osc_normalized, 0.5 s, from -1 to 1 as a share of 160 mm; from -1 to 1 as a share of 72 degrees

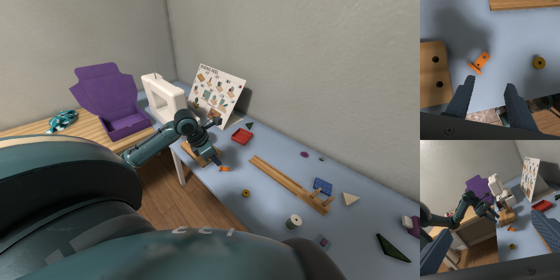R 364 -256 354, 24 97 -7, 93 -25 -27, 110. L 410 211 116, 32 -33 -89, -62 -79 6, 42. Base. Head 32 43. Camera 100 44 537, 62 39 -68, 53 -85 0

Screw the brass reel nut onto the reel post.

[0.000, 0.000, 0.000, 0.000, 0.000, 0.000, -1.00, -0.097, -0.685, -0.118, 0.140, 0.074, -0.207, 0.24, 0.000, 0.000, 0.000, 0.000, 0.000]
